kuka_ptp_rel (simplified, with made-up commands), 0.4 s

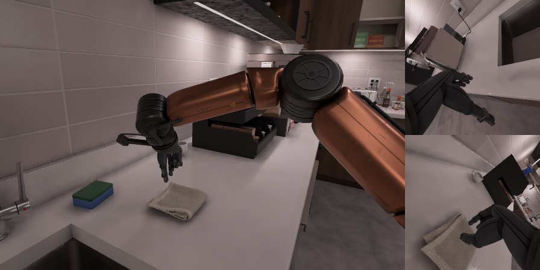R joints 70 30 43 77 103 -80 -74, 332 -651 85, -2 -1 -100, -49 -87 1, 12, tips 13 22 104, 13 57 105, 6 36 62, -8 34 56. L joints -12 27 12 101 117 -39 -118, 537 51 121, 0 0 -100, -100 0 0, 81, tips 13 10 103, 18 -89 104, 3 -89 105, -11 -90 102. Torso joints 24. Camera 417 -61 372, -28 -92 -28, -96 28 3

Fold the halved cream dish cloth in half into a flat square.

R: PTP_REL {A1 0.89, A2 -0.50, A3 0.30, A4 0.06, A5 0.67, A6 0.94, A7 -1.59}
R: GRIP(12.3)
